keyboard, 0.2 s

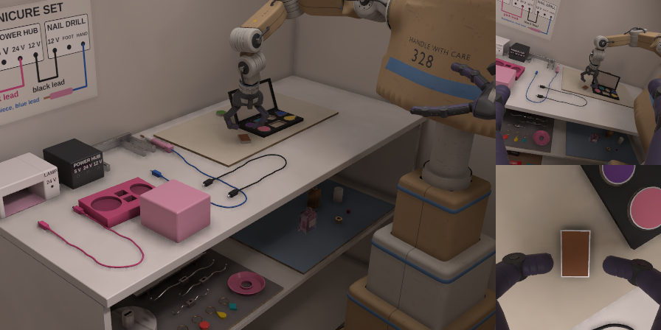R 16 801 1860, -4 97 23, 98 0 20, 41, tips 0 -29 130, 0 29 130. L 387 423 1209, -70 7 71, 64 -38 66, 126, tips 0 75 146, 0 -74 147. Base. Camera 845, 1 45 90, 100 -3 0

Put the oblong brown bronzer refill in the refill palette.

R> a2 s2 q1 x1
